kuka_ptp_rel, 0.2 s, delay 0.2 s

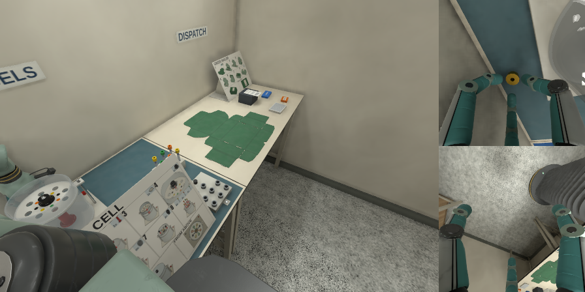R joints 5 116 19 106 -106 132 65, 309 -459 1300, 0 0 -100, 0 100 0, 142, tips 0 -82 147, 71 41 147, -71 41 147. L joints 113 111 -130 48 -109 79 -162, 51 832 900, 0 9 -100, 17 -98 -9, 38, tips 0 27 146, 23 -13 146, -24 -14 147. Torso joints 457. Base. Head 33 40. Camera 93 47 1503, 64 41 -65, 54 -84 0

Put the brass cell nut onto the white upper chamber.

R: PTP_REL {A1 0.05, A2 -0.02, A3 -0.05, A4 0.00, A5 -0.03, A6 0.02, A7 -0.03}
L: PTP_REL {A1 1.47, A2 0.10, A3 -1.97, A4 -0.41, A5 0.50, A6 -0.89, A7 0.13}
L: GRIP(31.7)
L: SET_thumb({thumb_x 0.0, thumb_y -1.8, thumb_z -1.0})
L: SET_index({index_x -2.9, index_y 0.9, index_z -1.0})
L: SET_middle({middle_x 3.9, middle_y 3.0, middle_z -2.0})
